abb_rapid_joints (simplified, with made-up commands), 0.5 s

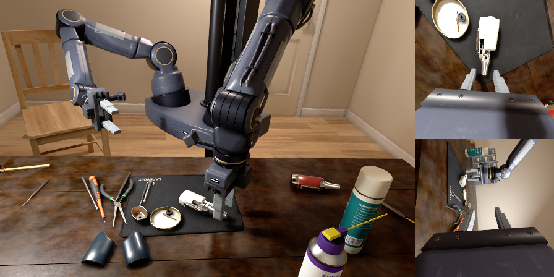R joints 28 61 41 110 76 36 -70, 467 71 128, 18 98 0, 0 0 100, 46. L joints 29 28 4 93 -25 54 88, 442 425 37, -1 -1 -100, -98 -17 1, 40. Torso joints 403. Camera 842 681 454, -69 -55 -47, -64 76 6
T_ROB_R: MoveAbsJ [27.8,60.9,41.3,109.5,76.0,36.3,-70.3], v10, fine, tool0;
T_ROB_R: g_MoveTo 45.7;
T_ROB_L: MoveAbsJ [29.2,27.7,4.2,92.9,-24.8,53.7,88.2], v10, fine, tool0;
T_ROB_L: g_MoveTo 39.7;
Set_torso [403.0];

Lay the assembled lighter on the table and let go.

T_ROB_R: MoveAbsJ [27.8,60.8,41.3,109.5,76.0,36.3,-70.3], v10, fine, tool0;
T_ROB_L: MoveAbsJ [27.2,20.4,6.0,87.7,-22.4,66.5,86.4], v200, fine, tool0;
